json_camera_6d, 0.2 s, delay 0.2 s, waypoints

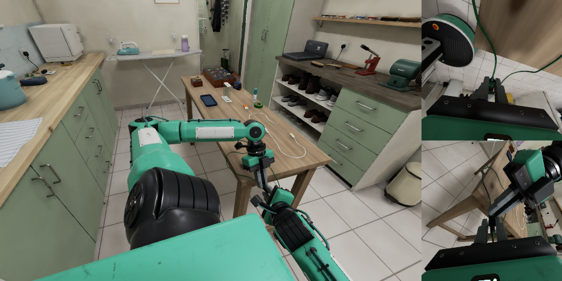R 203 183 644, 0 -19 98, 34 -92 -18, 17. L 194 162 674, 22 95 22, 88 -29 37, 13. Camera 566, 0 -80 -60
{"right": {"position": [0.203, 0.183, 0.644], "rotation": [-0.941, -0.332, -0.068, 0.339, -0.923, -0.181], "gripper": 0.017}, "left": {"position": [0.194, 0.162, 0.674], "rotation": [-0.412, -0.111, 0.905, 0.884, -0.289, 0.367], "gripper": 0.013}}

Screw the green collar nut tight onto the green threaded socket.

{"right": {"position": [0.207, 0.180, 0.645], "rotation": [-0.705, -0.704, -0.084, 0.698, -0.710, 0.097], "gripper": 0.012}, "left": {"position": [0.194, 0.163, 0.674], "rotation": [-0.405, -0.119, 0.907, 0.890, -0.281, 0.360], "gripper": 0.000}}
